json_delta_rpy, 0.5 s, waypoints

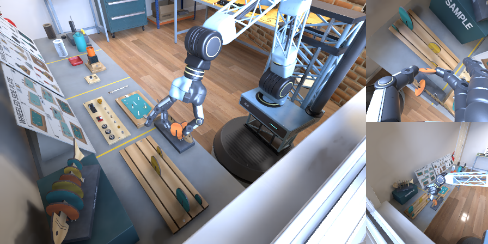R 747 112 941, 38 14 -91, 70 -69 19, 37, tips 0 -32 175, 30 94 176, 0 29 177, -30 97 176. Camera 985 522 1439, -38 -60 -71, -86 52 2

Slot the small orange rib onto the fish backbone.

{"arm": {"position": {"x": -33.1, "y": -92.3, "z": -0.5}, "rotation": {"roll": 1.2, "pitch": 1.2, "yaw": 35.1}, "grip": 0.15, "thumb": {"thumb_x": 0.0, "thumb_y": 18.9, "thumb_z": -5.8}, "middle": {"middle_x": 0.0, "middle_y": -27.5, "middle_z": -9.3}, "ring": {"ring_x": 0.0, "ring_y": -0.6, "ring_z": 0.3}}}
